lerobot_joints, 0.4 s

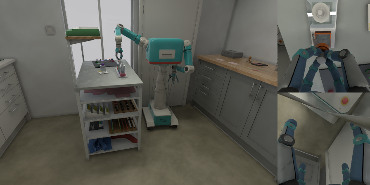R joints -34 7 -26 121 -6 -86 28, 130 -215 579, -1 0 -100, 98 -21 -1, 126, tips 0 -73 123, 72 0 123, 0 72 123, -72 0 123. L joints 128 86 72 118 68 70 -41, -160 564 978, 0 0 -100, -77 63 0, 12, tips 0 10 121, 15 0 123, 0 -15 123, -10 0 122. Torso joints 390. Base. Camera -1876 575 1356, 90 -13 -42, -13 -99 2
{"right_j1.pos": -33.7, "right_j2.pos": 7.1, "right_j3.pos": -25.8, "right_j4.pos": 121.5, "right_j5.pos": -6.1, "right_j6.pos": -86.5, "right_j7.pos": 28.3, "right_grip.pos": 100, "right_thumb_x.pos": 0.0, "right_thumb_y.pos": -72.6, "right_thumb_z.pos": 123.2, "right_index_x.pos": 72.4, "right_index_y.pos": 0.0, "right_index_z.pos": 123.3, "right_middle_x.pos": 0.0, "right_middle_y.pos": 72.4, "right_middle_z.pos": 123.3, "right_ring_x.pos": -72.4, "right_ring_y.pos": 0.0, "right_ring_z.pos": 123.3, "left_j1.pos": 127.9, "left_j2.pos": 86.5, "left_j3.pos": 71.6, "left_j4.pos": 117.8, "left_j5.pos": 68.3, "left_j6.pos": 69.8, "left_j7.pos": -41.0, "left_grip.pos": 9, "left_thumb_x.pos": 0.0, "left_thumb_y.pos": 10.1, "left_thumb_z.pos": 121.2, "left_index_x.pos": 15.0, "left_index_y.pos": 0.0, "left_index_z.pos": 123.1, "left_middle_x.pos": 0.0, "left_middle_y.pos": -14.9, "left_middle_z.pos": 122.8, "left_ring_x.pos": -9.9, "left_ring_y.pos": 0.0, "left_ring_z.pos": 122.0, "t1.pos": 390.5, "forward.pos": 0.0, "left.pos": 0.0, "turn_left.pos": 0.0}

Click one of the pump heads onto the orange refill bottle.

{"right_j1.pos": -33.7, "right_j2.pos": 7.1, "right_j3.pos": -25.8, "right_j4.pos": 121.5, "right_j5.pos": -6.2, "right_j6.pos": -86.5, "right_j7.pos": 28.3, "right_grip.pos": 100, "right_thumb_x.pos": 0.0, "right_thumb_y.pos": -72.5, "right_thumb_z.pos": 123.2, "right_index_x.pos": 72.3, "right_index_y.pos": 0.0, "right_index_z.pos": 123.3, "right_middle_x.pos": 0.0, "right_middle_y.pos": 72.3, "right_middle_z.pos": 123.3, "right_ring_x.pos": -72.3, "right_ring_y.pos": 0.0, "right_ring_z.pos": 123.3, "left_j1.pos": 127.8, "left_j2.pos": 86.3, "left_j3.pos": 71.5, "left_j4.pos": 118.0, "left_j5.pos": 68.3, "left_j6.pos": 70.0, "left_j7.pos": -41.1, "left_grip.pos": 18, "left_thumb_x.pos": 0.0, "left_thumb_y.pos": 18.3, "left_thumb_z.pos": 121.1, "left_index_x.pos": 21.8, "left_index_y.pos": 0.0, "left_index_z.pos": 122.5, "left_middle_x.pos": 0.0, "left_middle_y.pos": -22.3, "left_middle_z.pos": 122.2, "left_ring_x.pos": -18.7, "left_ring_y.pos": 0.0, "left_ring_z.pos": 121.7, "t1.pos": 390.5, "forward.pos": 0.0, "left.pos": 0.0, "turn_left.pos": 0.0}
